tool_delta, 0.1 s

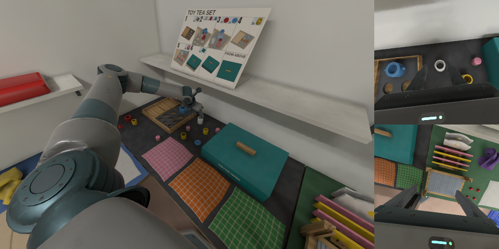R 474 248 -3, 0 100 0, 79 0 -62, 128. L 81 550 716, 34 84 41, 76 1 -65, 61. Base. Head 38 42. Camera 1395, 0 67 74, 100 0 0

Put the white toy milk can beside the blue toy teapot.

R500500500 L500507499496501504500 B500500500 E499500
